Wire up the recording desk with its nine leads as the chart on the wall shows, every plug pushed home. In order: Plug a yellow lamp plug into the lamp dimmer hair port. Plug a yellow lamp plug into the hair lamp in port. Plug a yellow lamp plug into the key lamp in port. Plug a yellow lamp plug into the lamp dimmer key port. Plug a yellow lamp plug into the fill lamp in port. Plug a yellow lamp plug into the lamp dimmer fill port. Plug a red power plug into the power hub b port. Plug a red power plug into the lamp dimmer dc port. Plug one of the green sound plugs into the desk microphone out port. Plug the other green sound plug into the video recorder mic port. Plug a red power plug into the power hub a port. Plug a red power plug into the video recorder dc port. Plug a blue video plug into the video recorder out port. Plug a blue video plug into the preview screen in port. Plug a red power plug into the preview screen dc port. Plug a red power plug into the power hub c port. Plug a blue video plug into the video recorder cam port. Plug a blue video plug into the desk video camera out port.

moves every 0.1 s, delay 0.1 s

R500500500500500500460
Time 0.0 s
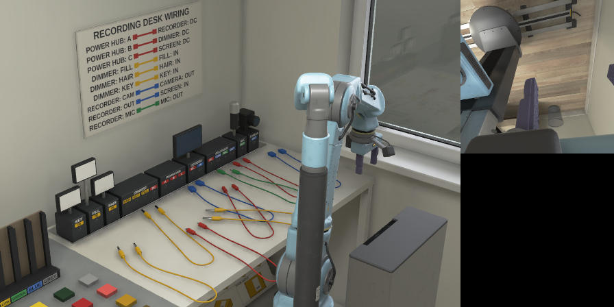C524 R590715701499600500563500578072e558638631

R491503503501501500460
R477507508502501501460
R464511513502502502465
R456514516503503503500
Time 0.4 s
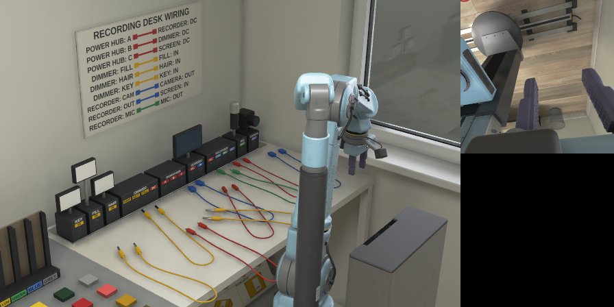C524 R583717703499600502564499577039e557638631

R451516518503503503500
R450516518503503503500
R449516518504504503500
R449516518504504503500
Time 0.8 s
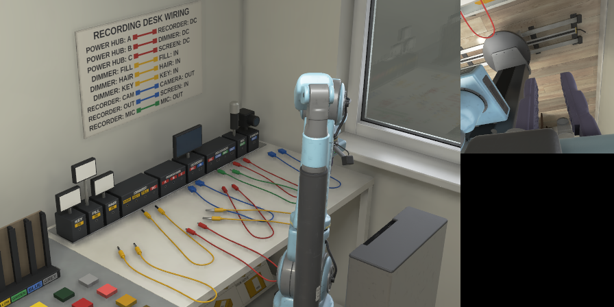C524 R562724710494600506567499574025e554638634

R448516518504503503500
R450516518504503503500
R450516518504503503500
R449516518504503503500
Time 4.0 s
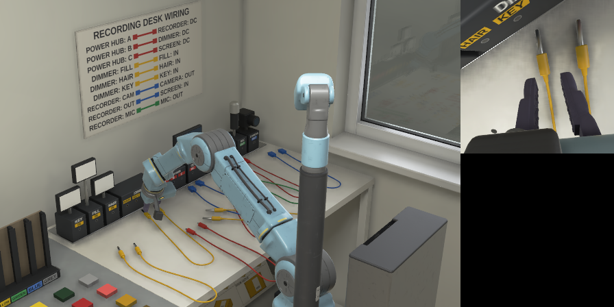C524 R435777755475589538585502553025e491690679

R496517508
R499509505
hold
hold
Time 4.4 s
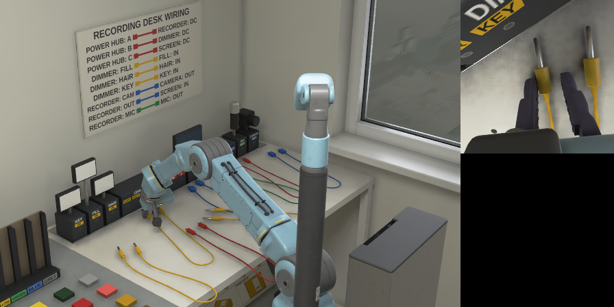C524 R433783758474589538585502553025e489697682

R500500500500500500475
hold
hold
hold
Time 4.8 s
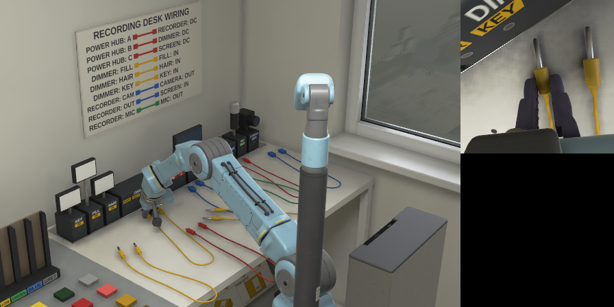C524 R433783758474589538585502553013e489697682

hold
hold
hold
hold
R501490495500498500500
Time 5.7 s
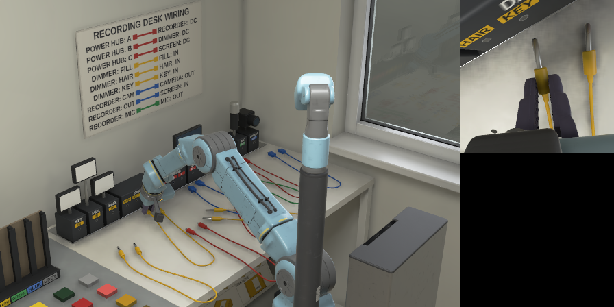C524 R433777754471589536580502559012e492691681

R492494488500483500500
R492496493500488500500
R492498499500494500500
R494500501
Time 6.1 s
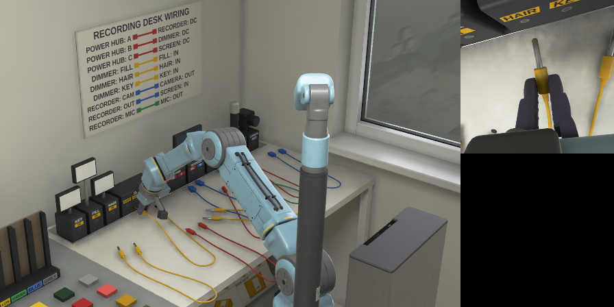C524 R430775750464589529565501576012e497690684

hold
hold
hold
R497500503500500501500
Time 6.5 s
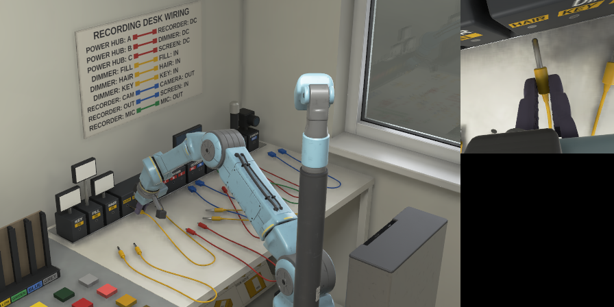C524 R428775750464589528564501577012e497691684

R494499505501499501500
R494500506
R494500505
R493500506
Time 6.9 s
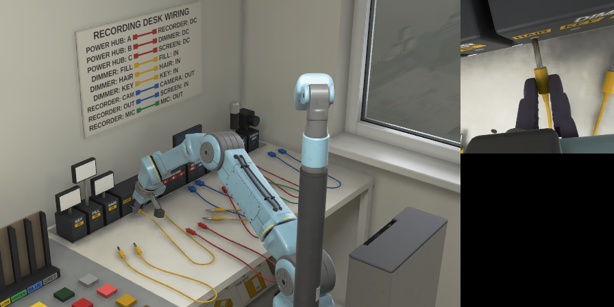C524 R426775752463588529563501578012e496693685

R492500507
R491500508
R490500509
R489500510
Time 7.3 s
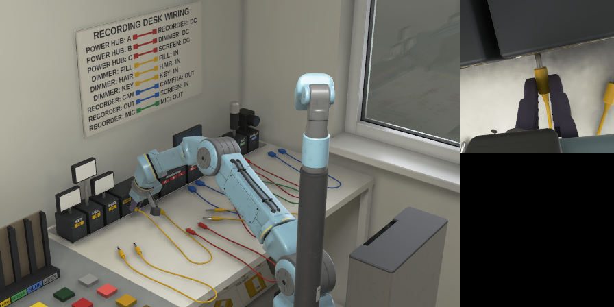C524 R423775754463588528563501578012e494697686

R489500510
R491500508
hold
R496500504
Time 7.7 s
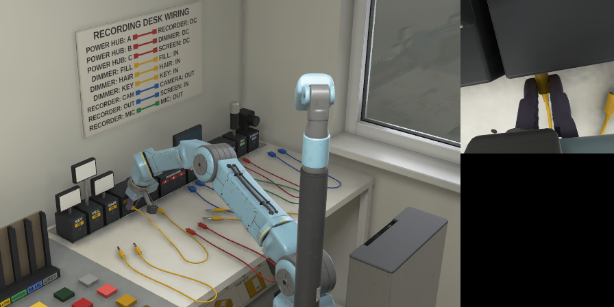C524 R420775756463589528563502578012e491702687

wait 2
R498500502
R500500501501500501510
R501500501501500501508
hold
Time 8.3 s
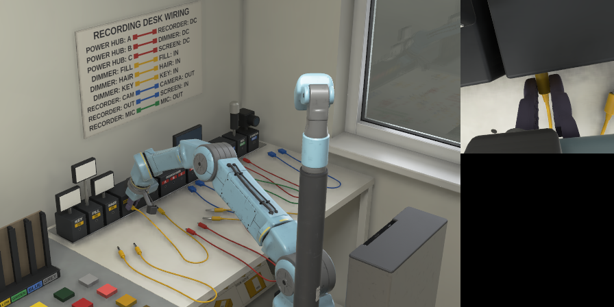C524 R420775756463588528563502578017e492701686

hold
R501500500
R501497498
R503492496500500500504
R508484494500501500500
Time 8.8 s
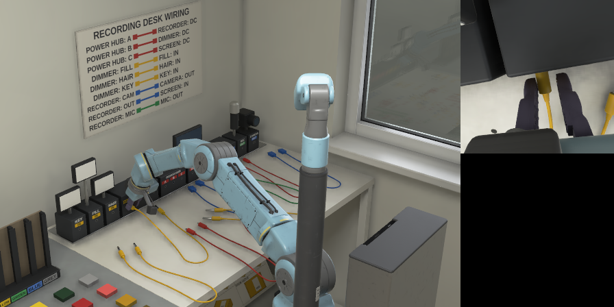C524 R421774756463588529563501578020e492700686

R515480495500504500500
R527486500499510500500
R536497506499515499500
R539504508499517499500
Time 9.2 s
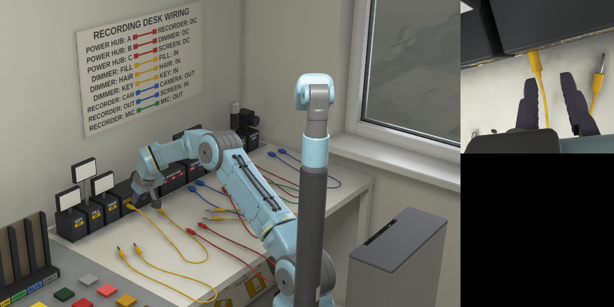C524 R427768755465588531569502573024e496691684

R536505507499517499500
R530507507500514499500
R522509505500510500500
R512506502500505500500
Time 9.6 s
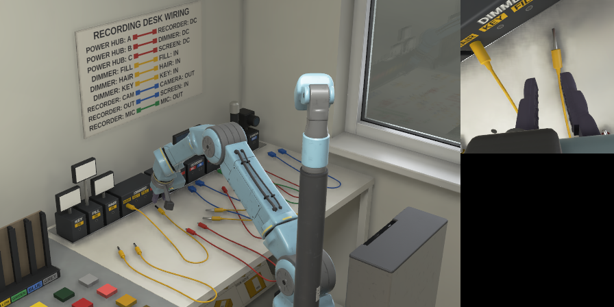C524 R443770758474589538584501554024e498685682

hold
hold
hold
R497510505500499500500
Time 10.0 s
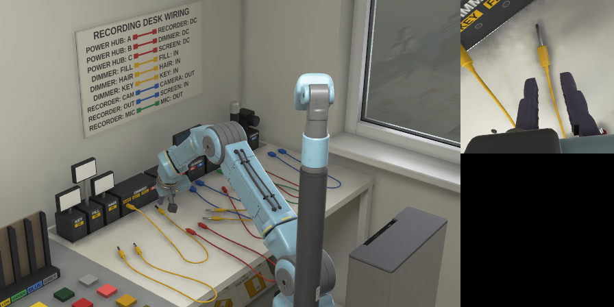C524 R446771759476589539587502550024e498685681

R495520509500498500500
R495524510
R496519509500498500500
R498515507
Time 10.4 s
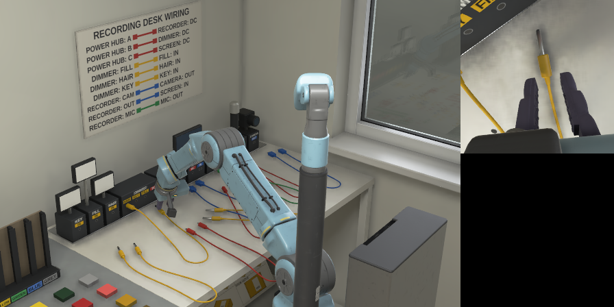C524 R444778762475589538586502552024e497691685

R499513506
R499506503
hold
hold
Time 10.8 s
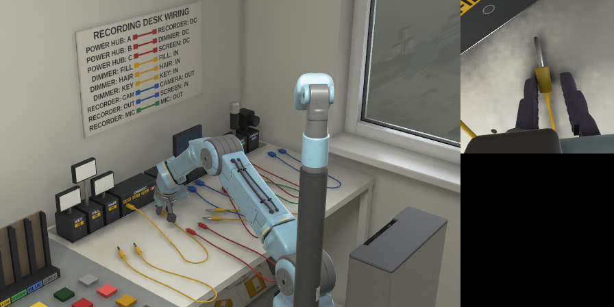C524 R443783764475589538585502553024e496697687

R501499500500500500476
hold
hold
hold
hold
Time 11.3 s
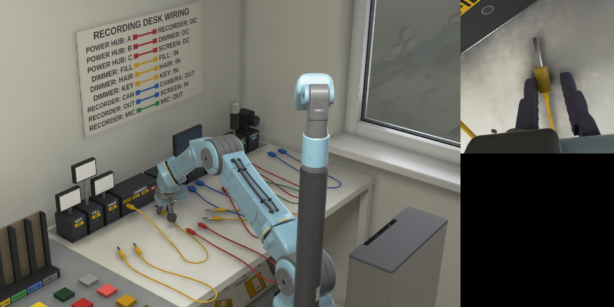C524 R444783764475589538585502553024e497697687

hold
hold
hold
hold
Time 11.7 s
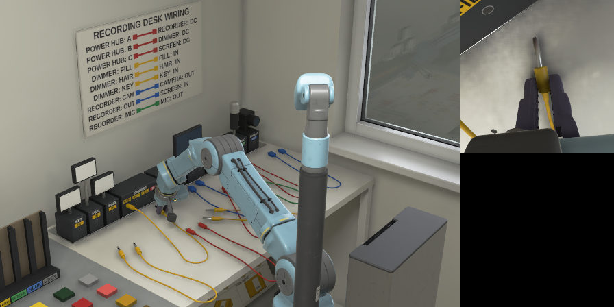C524 R444783764475589538585502553013e497696687

hold
hold
hold
R500486500
R499472499
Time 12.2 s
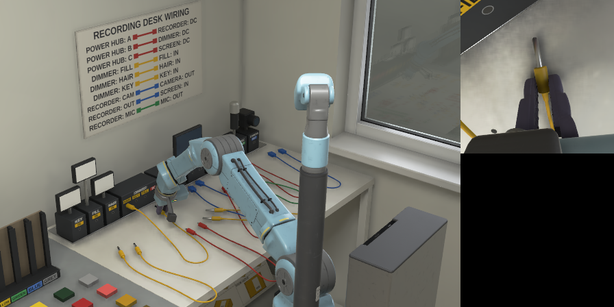C524 R444783764475589538585502553012e497697687

R495465494500498500500
R488471487500495500500
R477482474500491500500
R468494463500488500500
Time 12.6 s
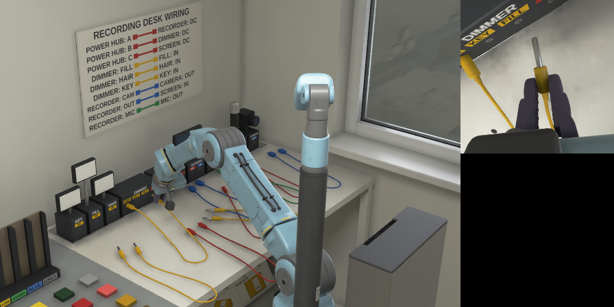C524 R441770762473589537583502556012e498689684

R463500459500486500500
R464501459500486500500
R469503465500487500500
R475507475500490500500
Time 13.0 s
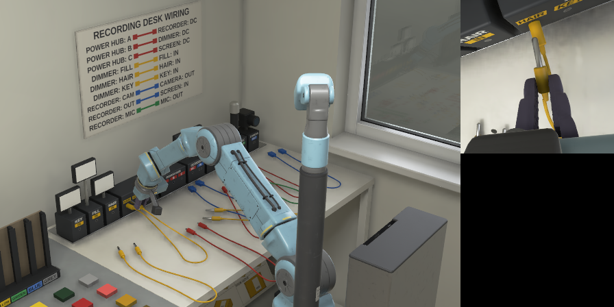C524 R427769745467589531571501571012e494684678

R483513488
R490516498
R495512501500499500500
hold
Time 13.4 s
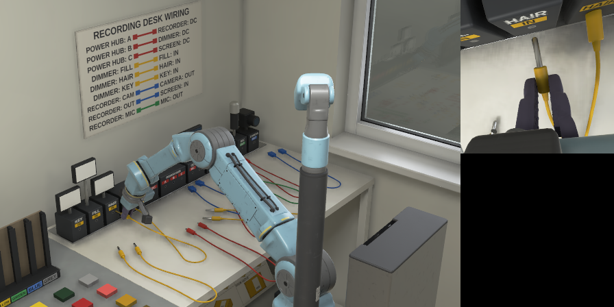C524 R419774738464589528564501577012e490687677

hold
hold
hold
R498500502
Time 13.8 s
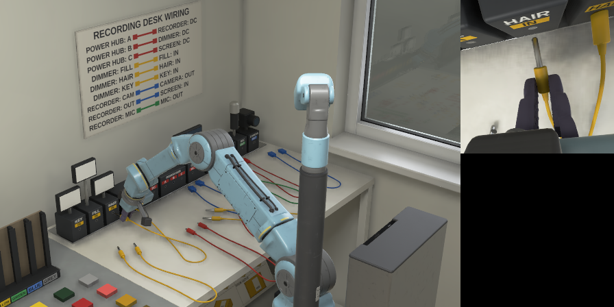C524 R419775738464589528563501577012e489688677

R496500505500500501500
R495500505
R495500504
R492500505
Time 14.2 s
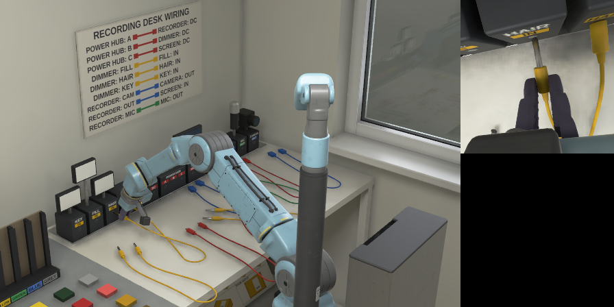C524 R417775740463589528563502577012e489690678

R491500508
R491500508
R490500509
R489500510
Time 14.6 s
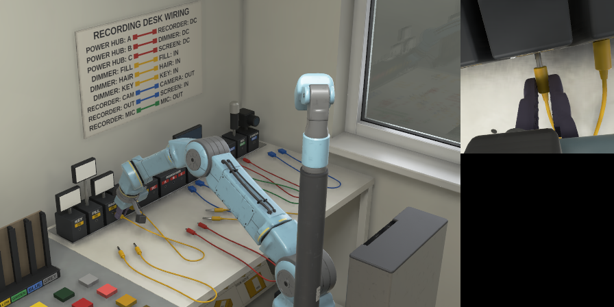C524 R413775742463589528563502577012e487694679

R489500510
R492500508
hold
R496500504
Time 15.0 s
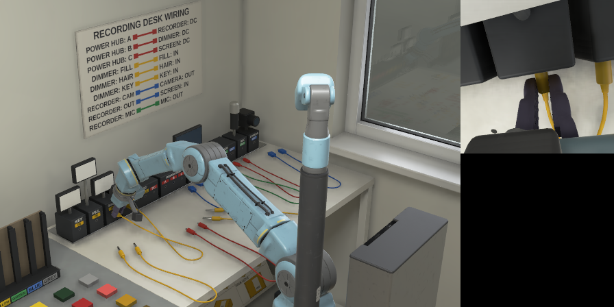C524 R411775744464589527563502577012e485699680

hold
hold
R498500503
R500500501501500501510
R500500501501500501508
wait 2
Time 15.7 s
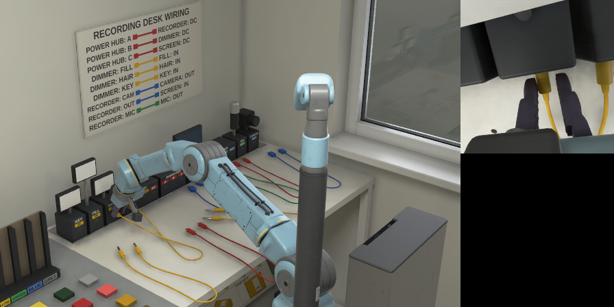C524 R411775744463589528563502577022e485698680

R501500500
R502497498
R503492495500500500504
R505484491
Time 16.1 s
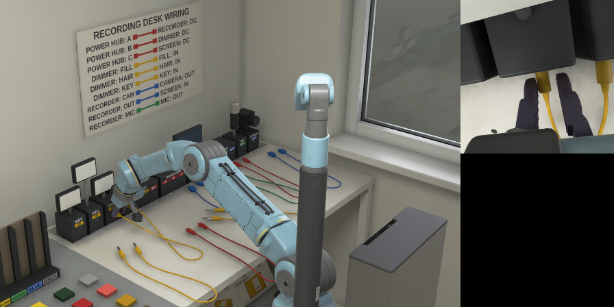C524 R411774744463589528563502577020e485697679

R508479484500502500500
R509484470500507499500
R507494457500512499500
R506499449500515500500
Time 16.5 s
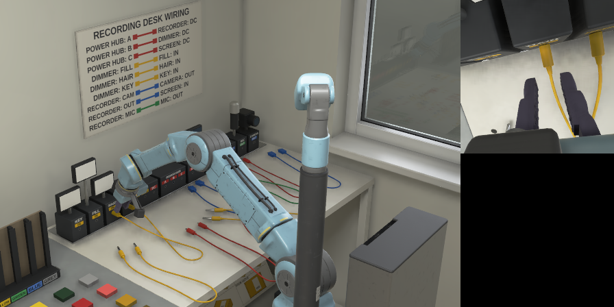C524 R415767737465589530567502574024e487686673

R508500448499516500500
R509499447499516500500
R508500447500515499500
R507502453500514499500
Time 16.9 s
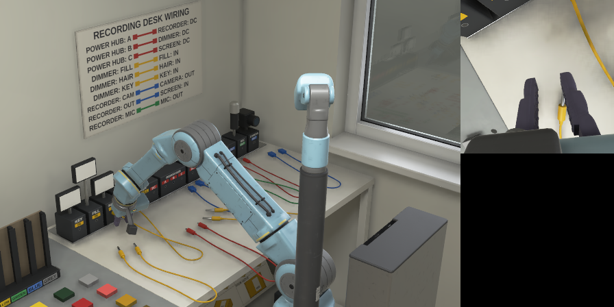C524 R418767715472589536582502557024e480673652

R505506461500512499500
R504510470500509499500
R503510477500506500500
R502507487
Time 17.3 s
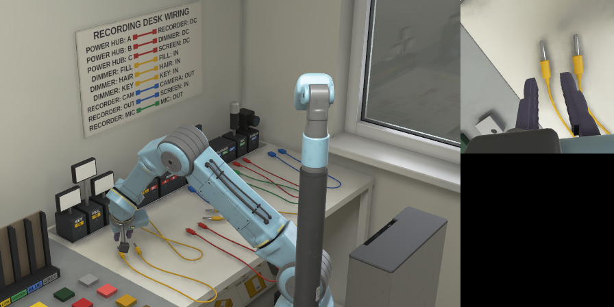C524 R421769697480589541591501542024e474670633

hold
hold
hold
R499511505
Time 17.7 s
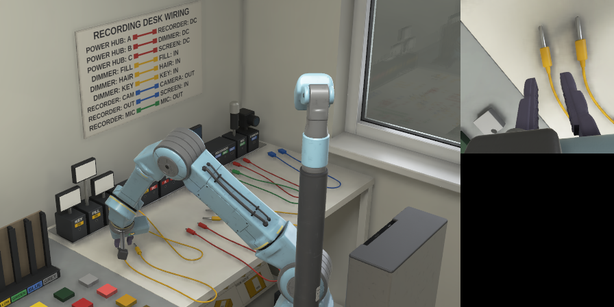C524 R422771694481589541592502539024e473670630

R498522509
R498525511
R499520509
R500515507
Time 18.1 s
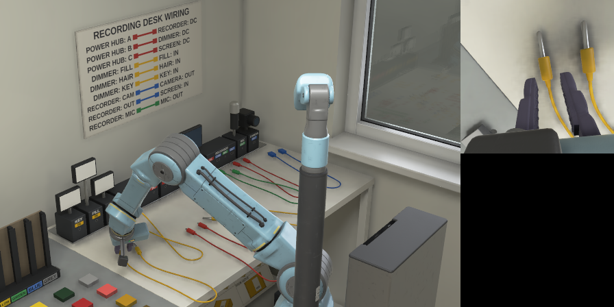C524 R421779697481589541592502539024e470675634

R499511506
R499506503
R500502501500500499500
hold
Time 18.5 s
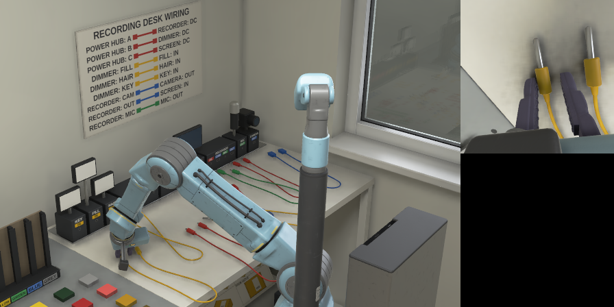C524 R421784700481589541592502539024e468679637

R500500500500500500476
R500500500
hold
hold
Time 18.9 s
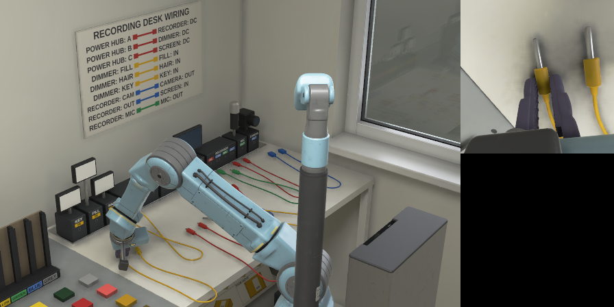C524 R421783700481589541592501539013e468679637

hold
hold
hold
hold
R496490502500498500500
